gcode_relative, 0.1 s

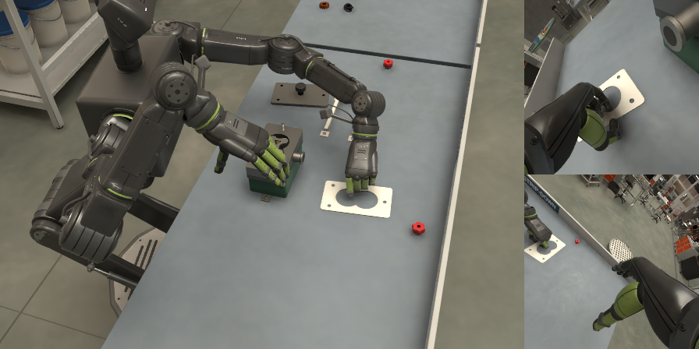R 379 -356 355, 0 0 -100, 100 0 0, 96, tips 15 -12 123, 21 106 124, 4 106 125, -13 107 122, -28 104 102. L 563 -51 -3, 0 1 -100, 7 100 1, 7, tips 18 -30 107, 18 -62 108, 6 -44 66, -10 -40 60, -20 -37 57. Base. Camera 565 -1064 1092, -16 68 -72, 98 16 -7

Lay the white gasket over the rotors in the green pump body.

T2 G91 G1 X0.1 Y0.0 Z3.9 A0.0 B0.0 C0.0 S0.0
